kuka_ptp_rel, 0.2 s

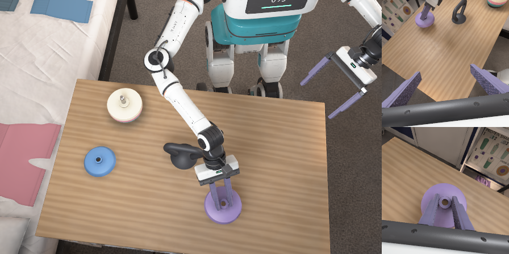R joints 78 36 -78 66 -115 54 22, 739 -243 80, 62 13 -78, 20 -98 0, 33. L joints 67 35 -35 113 -96 100 1, 466 88 240, 25 -52 -82, -90 -44 0, 128. Torso joints 306. Camera 920 -370 1229, -37 4 -93, 11 99 0

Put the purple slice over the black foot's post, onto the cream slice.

R: PTP_REL {A1 -0.25, A2 6.31, A3 0.95, A4 5.22, A5 0.53, A6 1.04, A7 0.91}
R: GRIP(22.8)
